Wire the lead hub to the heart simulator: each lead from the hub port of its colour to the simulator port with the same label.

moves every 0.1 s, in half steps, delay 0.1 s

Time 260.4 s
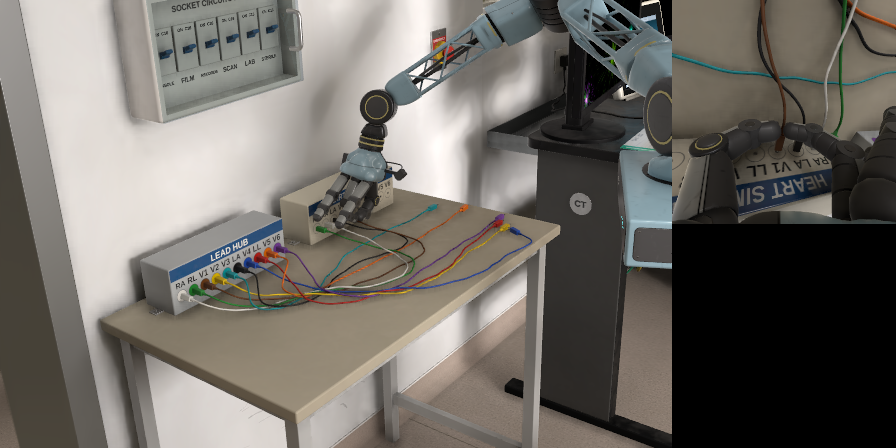C522 R497694710475595483449472418000t500485658i530624658m500508659r470624658e613570708

R480498516t500505498i500492506m500495497r500491507e489518502
R476498518t500505498i500492506m500494497r500493505
R476496518t500505497i500492506m500493496r500492505
R476494518t500505497i500492505m500492496r500493505
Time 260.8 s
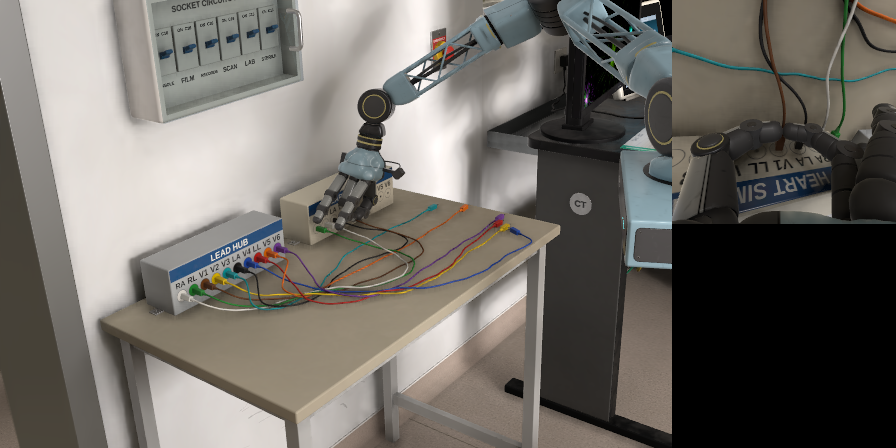C522 R497694711476596483449472419000t500486657i530614666m500509659r470613666e613572708

R485494510t500506497i500494504m500491495r500493504
R492496503i500495503m500490495r500494504
R497498499t500507496i500494503m500489494
R499498498i500495503r500495503
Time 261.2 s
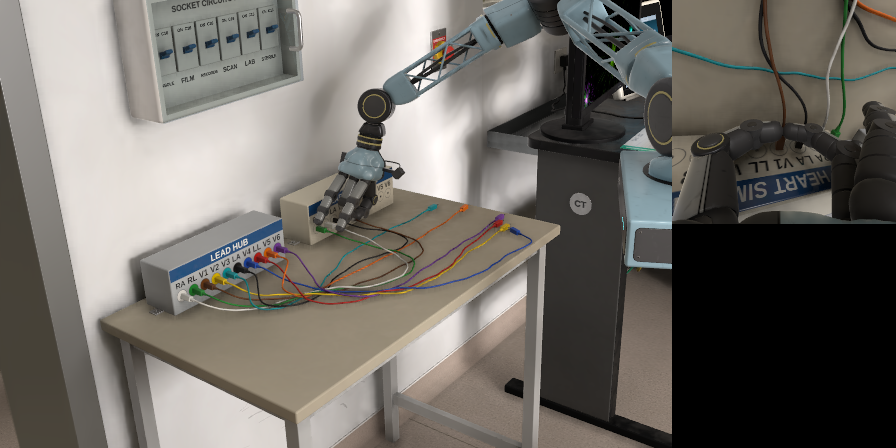C522 R496694711475595483448472419000t500486657i530607670m500508659r470606671e613571708

Rt500508495i500494503m500488493
Ri500494503r500496502
hold
Ri500495502r500497501
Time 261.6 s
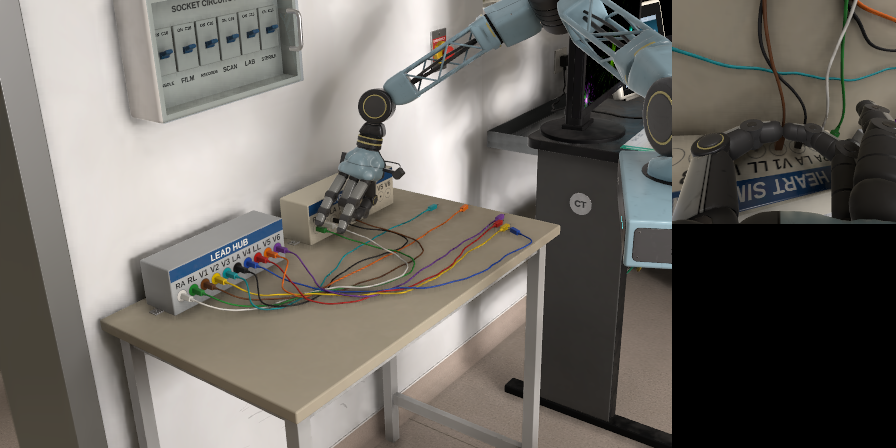C522 R496694711475595483449472419000t500486658i530600674m500508659r470601674e613571708

Rr500497501
R499498498t500507496i500501500m500490494r500500499
R501498497t500502498i500513493m500498497r500512493
R503494498t500496500i500520488m500507500r500520488
R508488497t500493501i500522486m500510501r500518489
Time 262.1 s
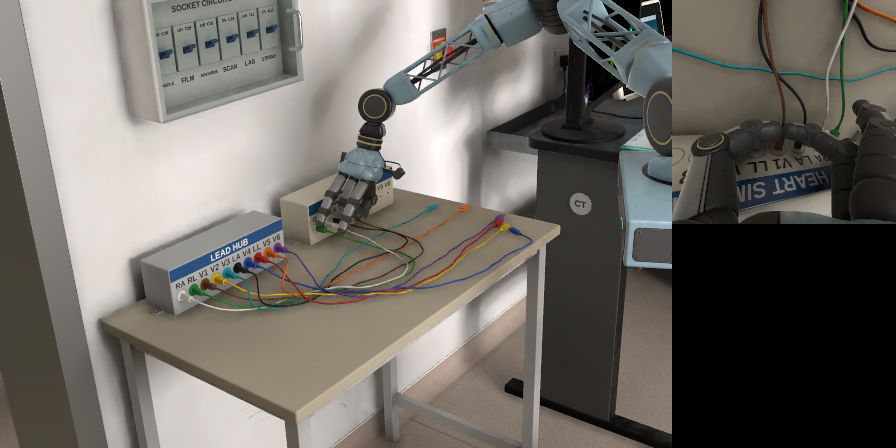C522 R496694711475595483449472419000t500486658i530603672m500508659r470604671e613571708

R514478495t500493501i500516489m500511502r500515489
R520470494500502500500i500511491m500506501r500510492
R535466491499514498500t500498500
R554466490499530496500e535432484
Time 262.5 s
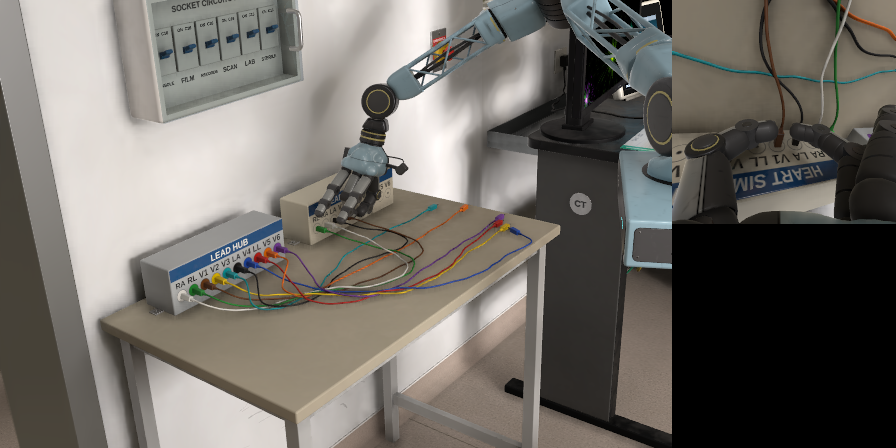C522 R499689710475595484448472419015t500480658i530622659m500518660r470623659e617564707

R573472490500544493500i500504496
R584480492499554491500i500503497
R590486495498558489500
R594490497498560489500
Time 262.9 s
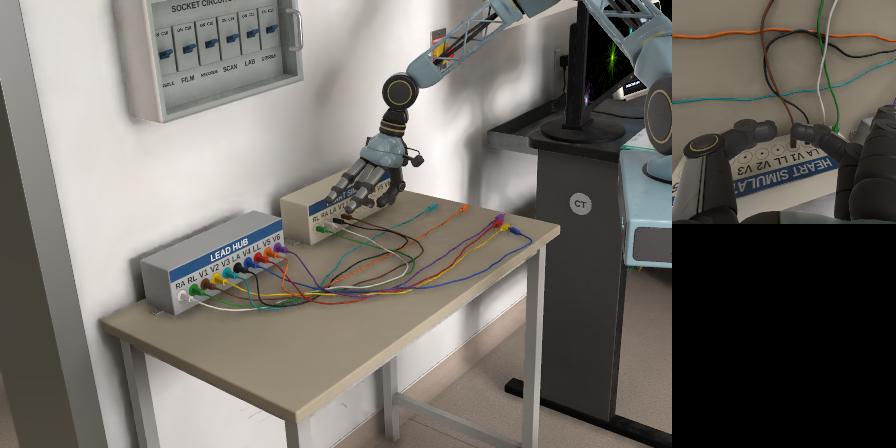C522 R512685709475596491427475436015t500479658i530621660m500518660r470625657e622550702

R595494498498562489500i500503497e509414448
R593498498498562489500
R594500500498560489500i500503497
R594500500498560489500i500503497
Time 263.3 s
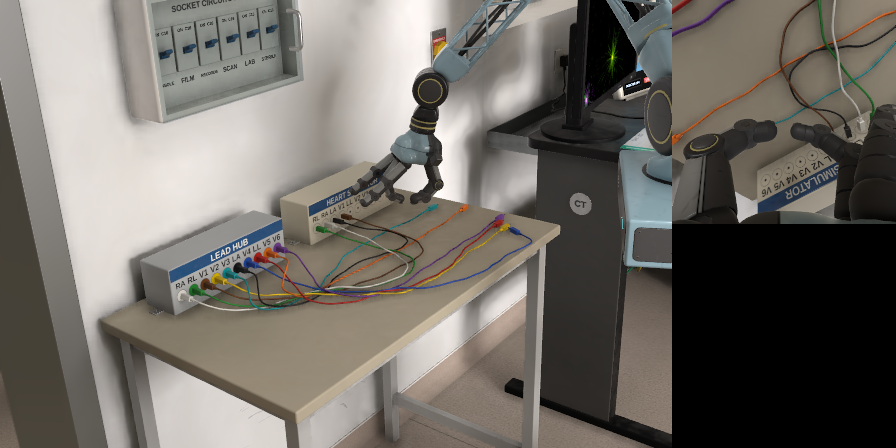C522 R531683709479598499406480473015t500479658i530619662m500518660r470625657e624533692

R594502500498560489500
R592504501498562489500i500506495
R592504501499562488500
R592504501499560488500i500508493e479464459
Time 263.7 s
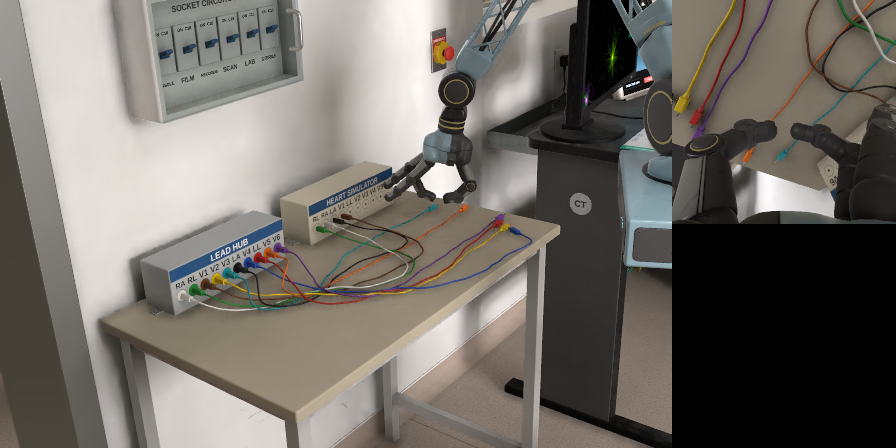C522 R553684709487599506403486521015t500479658i530620661m500518660r470625657e619518678

R591504499498560489500i500503497
R590506502498558489500
R580504501499550491500
R567504499500536493500
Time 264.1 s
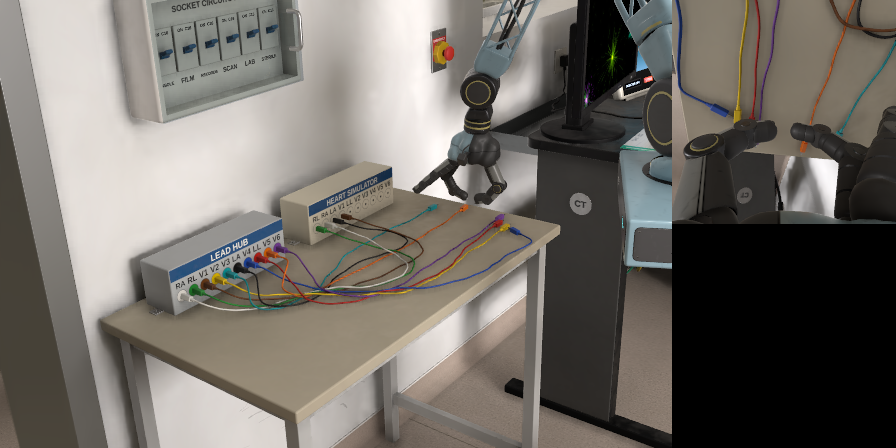C522 R571685709497600508419492559015t500479658i530624657m500518660r470625657e617513672

R553502500499520496500
R539502500
R524500500
R512500499501500497500
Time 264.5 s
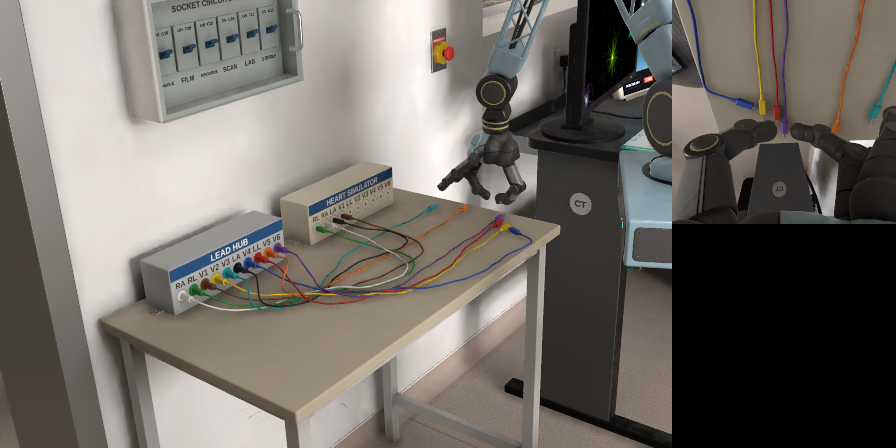C522 R580685709500600508428494569015t500479658i530624657m500518660r470625657e618512671

hold
hold
hold
hold
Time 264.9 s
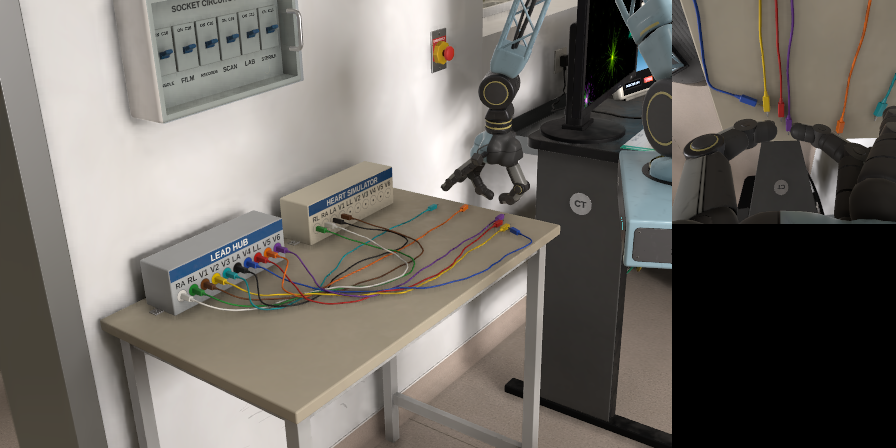C522 R582685709501600509428495569015t500479658i530624657m500518660r470625657e618511671

hold
R507510517501498502500
R513522534501494502500
R520532544501494502500
R519536543501492502500
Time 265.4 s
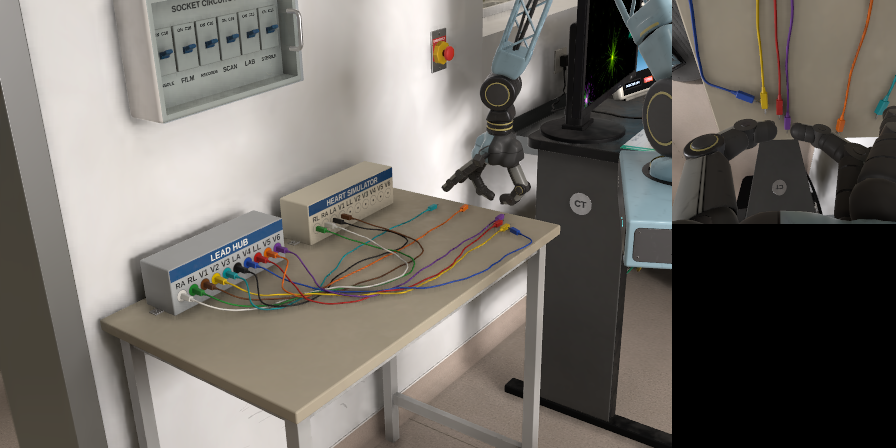C522 R583687712500600509426494567015t500479658i530624657m500518660r470625657e619513673

R516538535501494502500
R512540528501496502500
R507536517
R503532508e488524518
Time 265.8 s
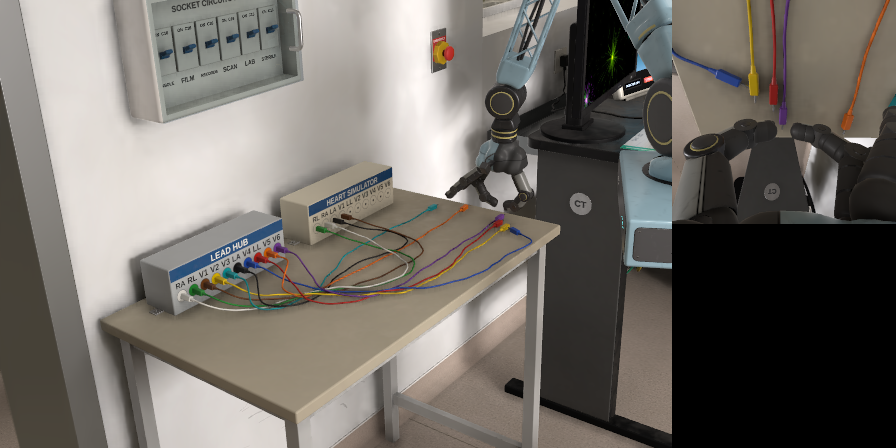C522 R586695720499600509424493564015t500479658i530624657m500518660r470625657e621520681

R501524502
R498518501
R490508507
R483502514
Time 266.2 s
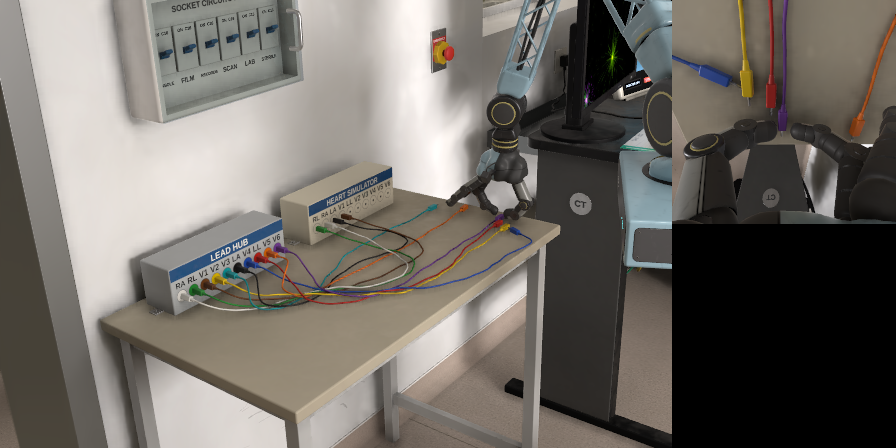C522 R587700721499600509424493564015t500479658i530624657m500518660r470625657e618524684

R473500521
R465500523
R461500521
R461498521
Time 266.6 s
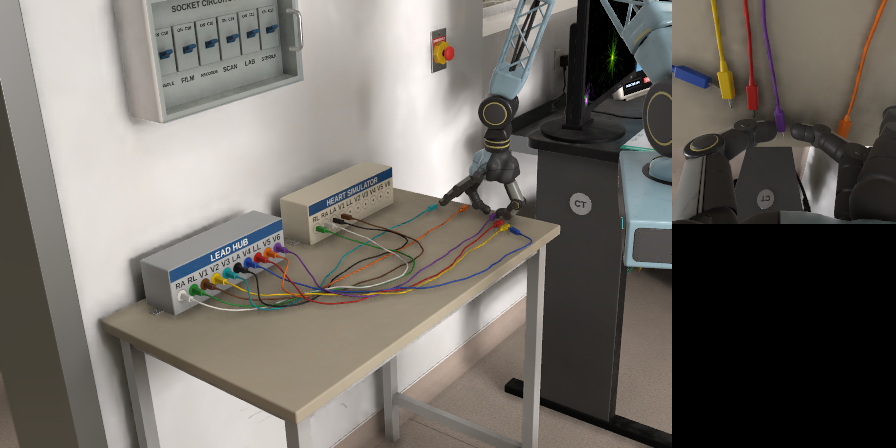C522 R582701724499600509424493564015t500479658i530624657m500518660r470625657e617526685

R463498520
R467498515
R481492508
R494482499
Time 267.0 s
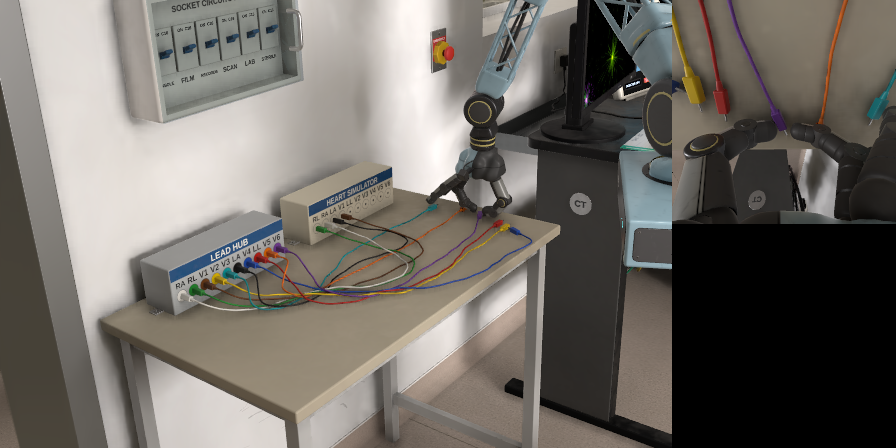C522 R574700728499600509424493564015t500479658i530624657m500518660r470625657e615529687

R504470495
R505462489e523472484
R510458476
R521458459499502498500
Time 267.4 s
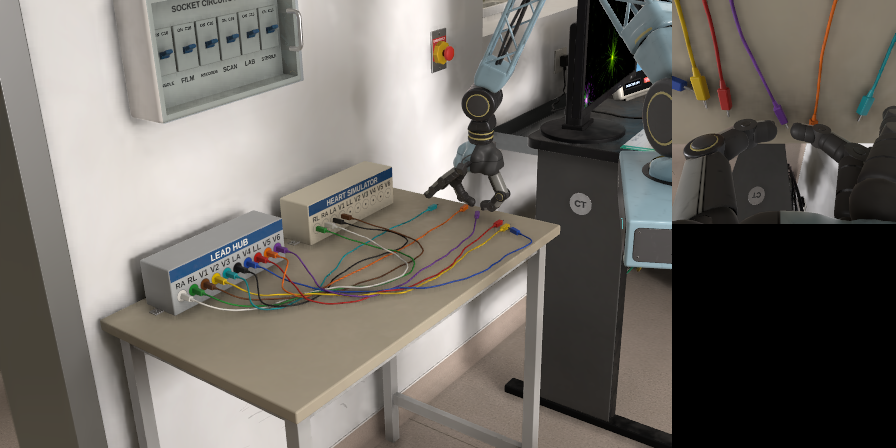C522 R574695728499600510424493564015t500479658i530624657m500518660r470625657e617525684

R525466444
R529476439499502498500
R529484442
R525488452499502498500
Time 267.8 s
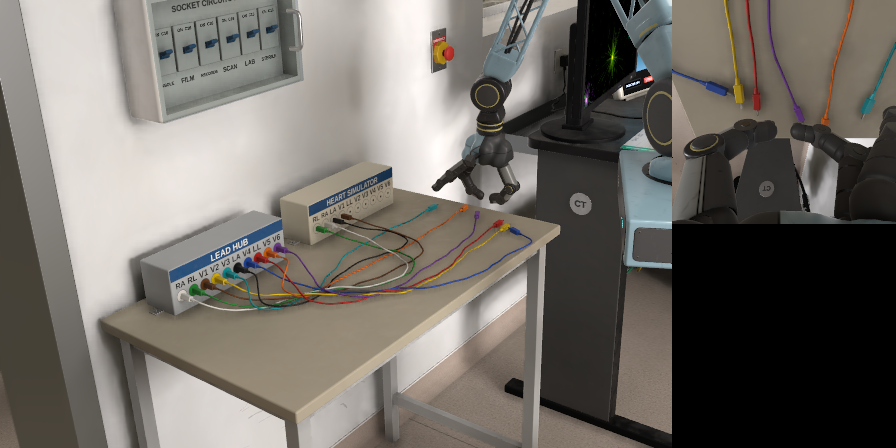C522 R579688718499600510424493565015t500479658i530624657m500518660r470625657e619517677

R515488466
R510490479
R506492491497500499500
R502496496
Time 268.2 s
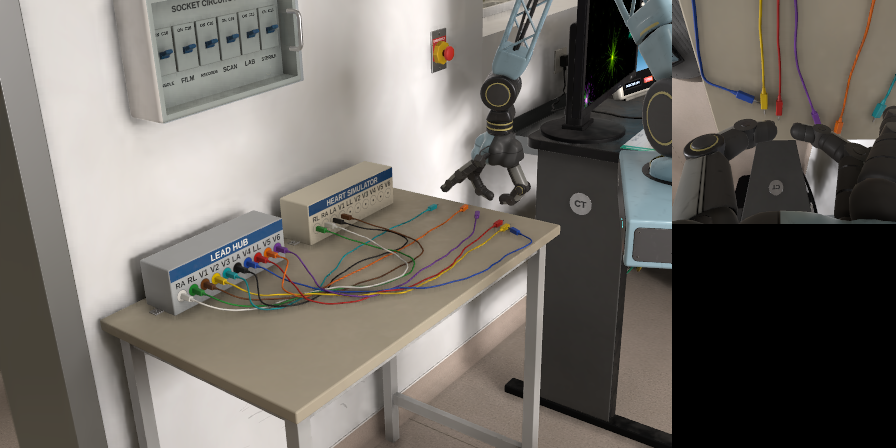C522 R582686710500600510425494566015t500479658i530624657m500518660r470625657e619512672

hold
hold
hold
hold
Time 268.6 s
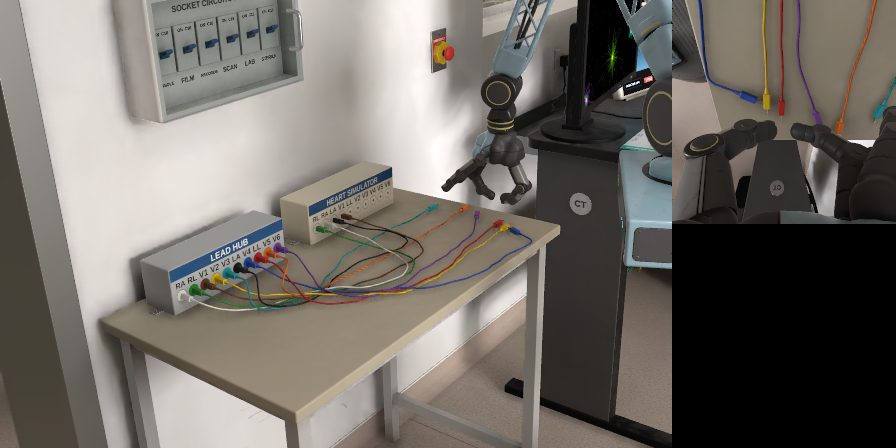C522 R583685710500600508425495566015t500479658i530624657m500518660r470625657e620512672

hold
hold
R488514486t500498500m500502500
R478532474
R470546467502498499500
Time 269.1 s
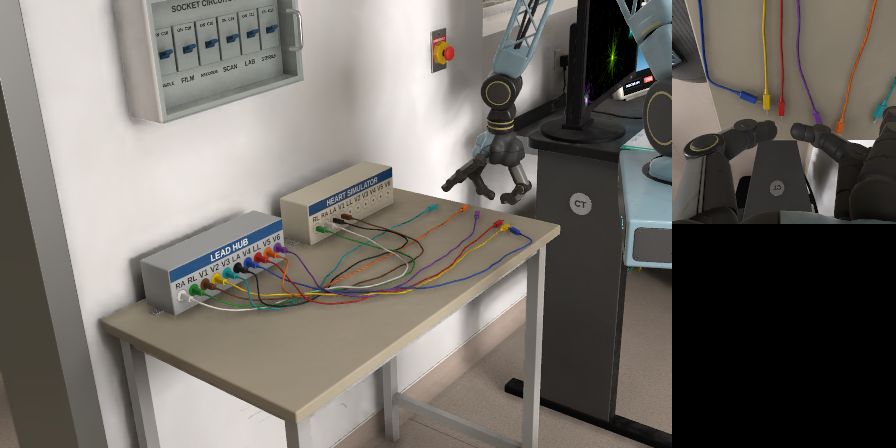C522 R582686709500600508425494566016t500479658i530624657m500518660r470625657e619512672

R475548471
R483548478
R489544488
R496536493
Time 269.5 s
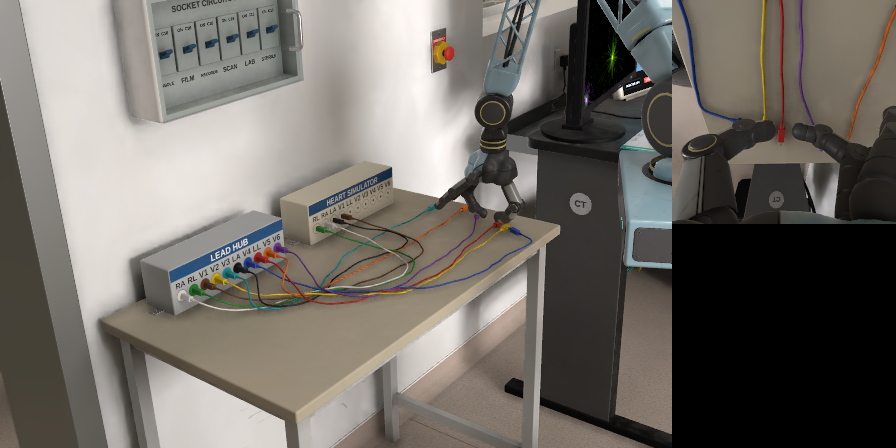C522 R577696704500600509424494565019t500477658i530624657m500520660r470625657e605517672

R499524498
R506514506
R512506514
R519504521e528506520
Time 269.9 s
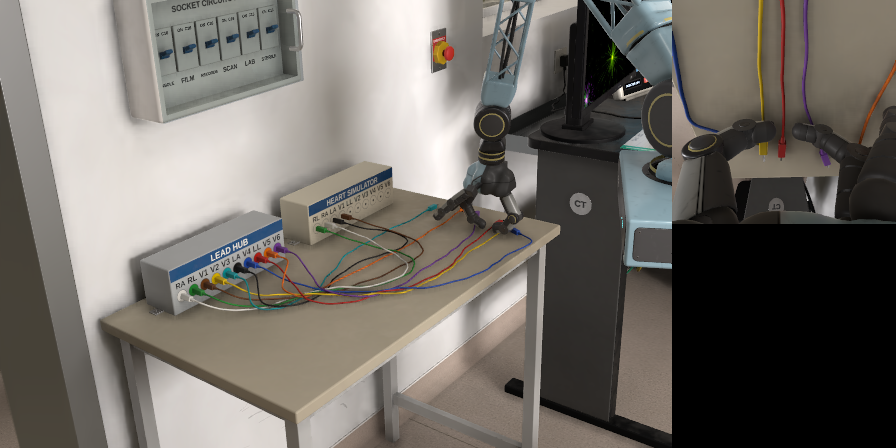C522 R577701703501600509424495565018t500478657i530624657m500520660r470625657e599521674

R521504524e535506523
R521504524e527506518
R515504519t500499502e517506510
R509504510t500498502e507504507
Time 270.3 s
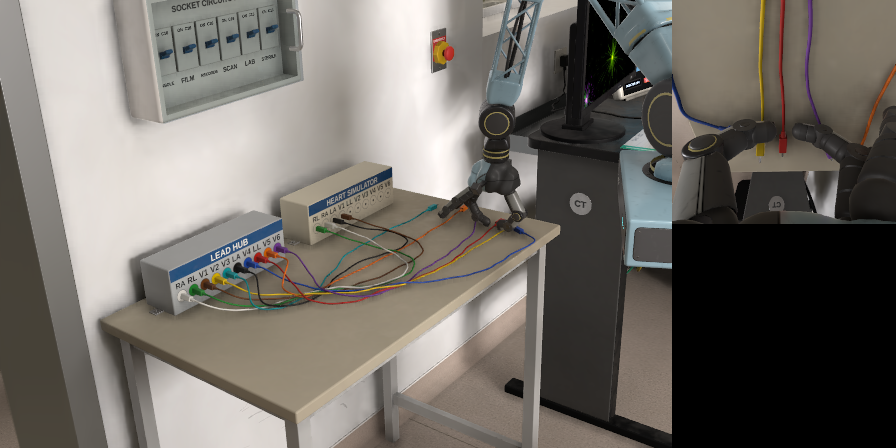C522 R581701707501600509424495565018t500479657i530624657m500520660r470625657e606522677

R506504506e502504503
Rt500502501m500497500e497502502
R502504503t500504501m500495500
hold
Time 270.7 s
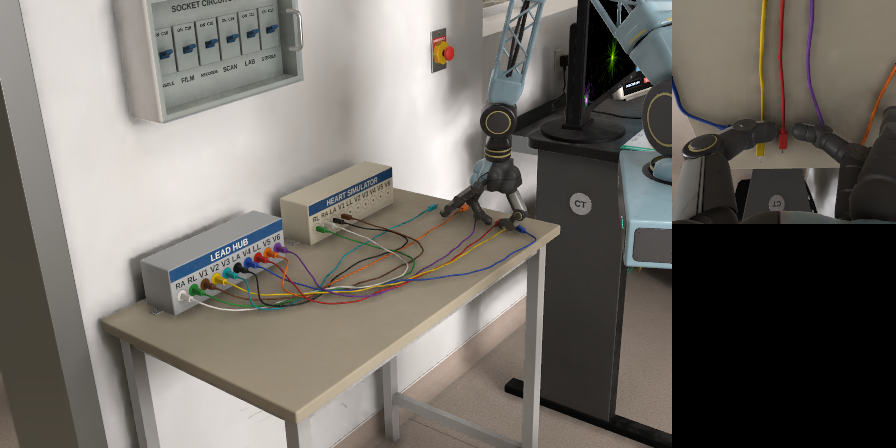C522 R581701708501600509424495565016t500480657i530624657m500519660r470625657e606522678

Rt500503501m500495500
Rt500502501m500495500
Rt500502501m500495500
Rt500502501m500495500
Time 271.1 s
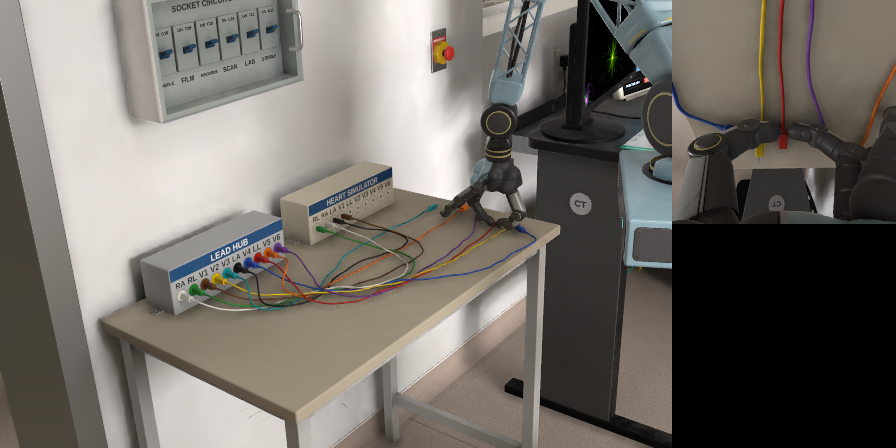C522 R582701709501600509424495565006t500484657i530624657m500513660r470625657e606522678

Rt500499501m500499500
Rt500501499i500498502m500495497r500498502
Rt500504498i500493506m500491495r500494505
Rt500506497m500490494r500493506
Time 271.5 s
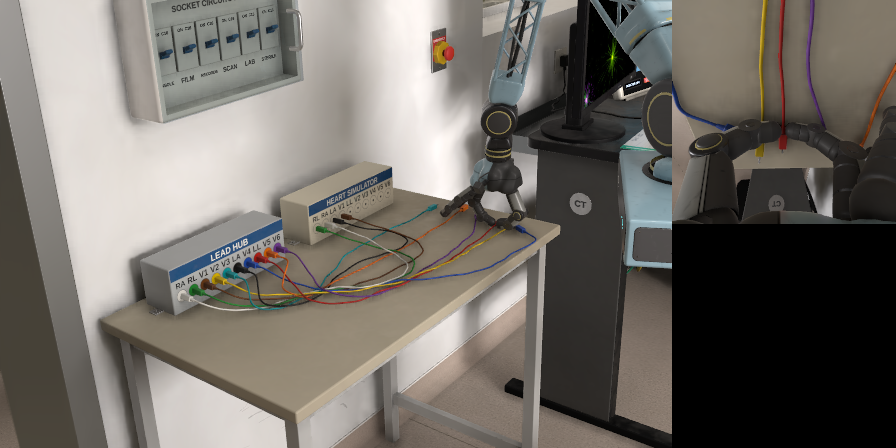C522 R582701709501600509424495565004t500484657i530624658m500512660r470624658e606522678

Ri500492506r500492506
Ri500492506r500492506
Rt500505498i500492506r500492506
Ri500492505r500492505
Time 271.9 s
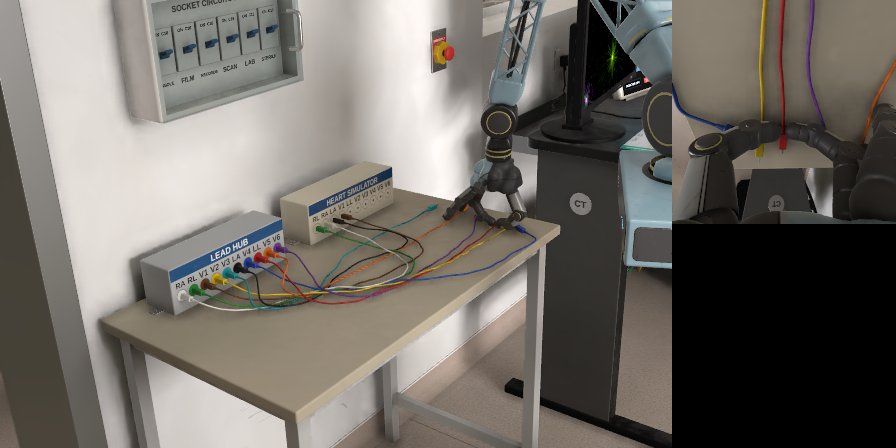C522 R582701709501600509424494565004t500485657i530616664m500512660r470616664e606522678

Ri500492505r500492505
Ri500492505r500492505
Ri500492505r500492505
Ri500492505r500492505
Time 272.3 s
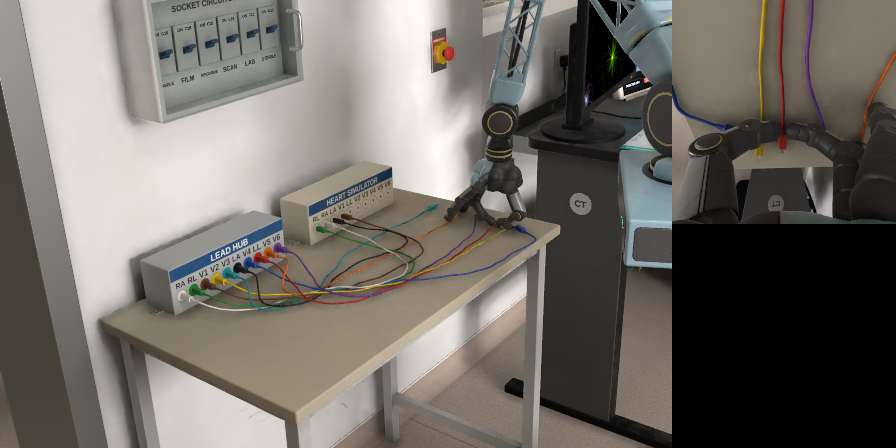C522 R581701709500600510424493565004t500484657i530612667m500512660r470609669e606522677

hold
Rt500506497i500492505r500492505
hold
Ri500492505r500494503
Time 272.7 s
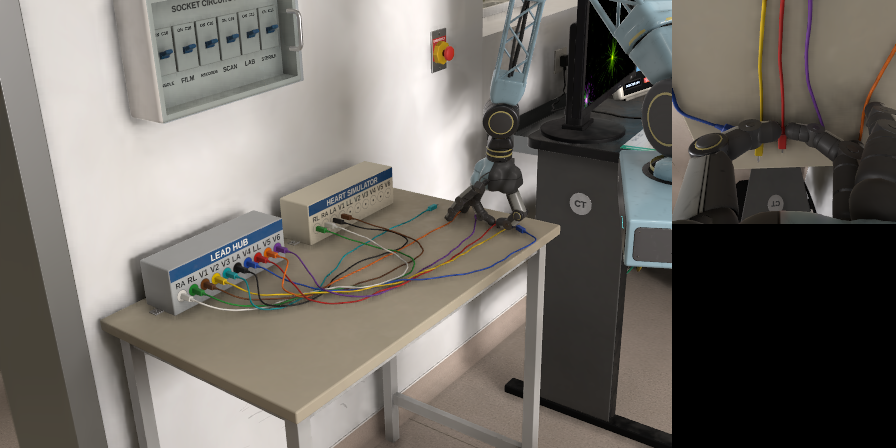C522 R581701709499599510424493565004t500484657i530609668m500512660r470604672e605522677

hold
hold
Ri500492505r500496502
Ri500493504m500490495r500497501
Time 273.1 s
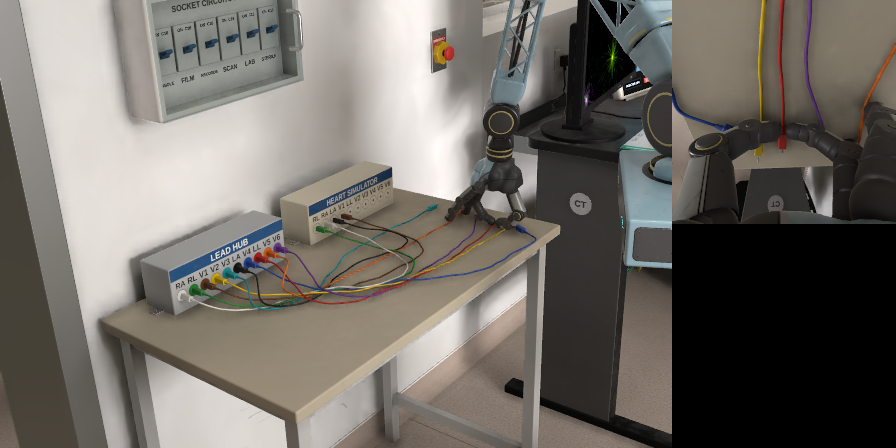C522 R581701709499599510425492565004t500485657i530609669m500512660r470600674e606522677

Rt500502499i500499500m500495497r500505497
R503502498t500497500i500510493m500503499r500512493
Rt500494501i500514489m500507500r500522485
R503500501t500494501i500514489m500508500
